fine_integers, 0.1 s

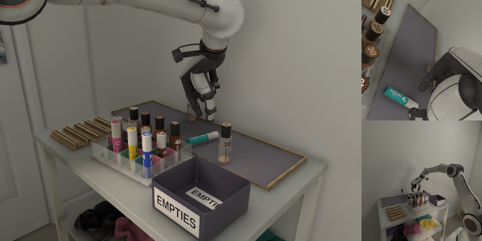R 751 -4 905, 17 -17 -97, 39 92 -9, 22, tips 21 36 177, 22 97 178, 9 62 105, -14 57 94, -30 55 84. Base. Camera 115 -455 1200, 71 60 -38, 65 -76 1
75081,-434,90464,5745,28729,-1935,2157,2138,3621,17654,2151,9651,17832,918,6166,10478,-1379,5689,9435,-2980,5549,8432,0,0,0

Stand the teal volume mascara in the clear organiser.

77087,-1421,88399,5302,29850,-934,2134,2117,3557,17654,2132,9586,17826,898,6206,10448,-1384,5694,9456,-2943,5549,8419,-7,0,0
